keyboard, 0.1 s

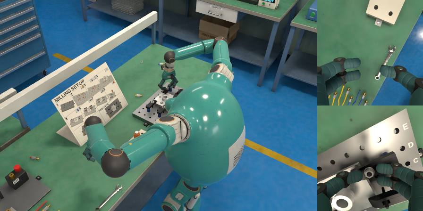R 70 1238 1569, -3 100 2, 84 2 54, 21, tips 0 -20 130, 12 18 131, -12 18 131. L -257 1148 918, -1 100 0, 95 1 -30, 30, tips 0 24 130, 12 -23 131, -12 -23 131. Base. Camera 1311, 1 66 75, 100 -1 0

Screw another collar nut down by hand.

R> q1 L> x1
